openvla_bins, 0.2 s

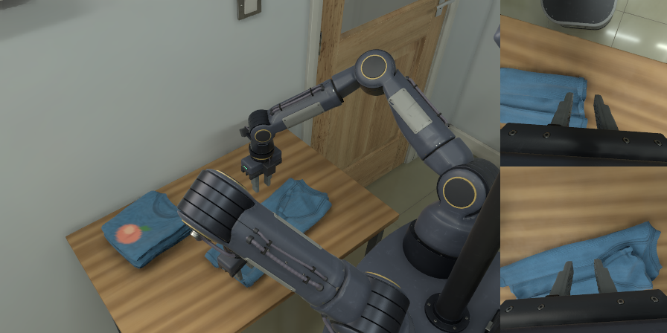R 34 53 1371, 2 71 71, 80 -44 42, 32. L -15 263 1190, 8 62 78, -67 62 -42, 32. Base. Camera 1105, -2 -72 -69

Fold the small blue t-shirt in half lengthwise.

108 146 112 133 121 122 74 128 130 130 131 127 130 74 128 128 128
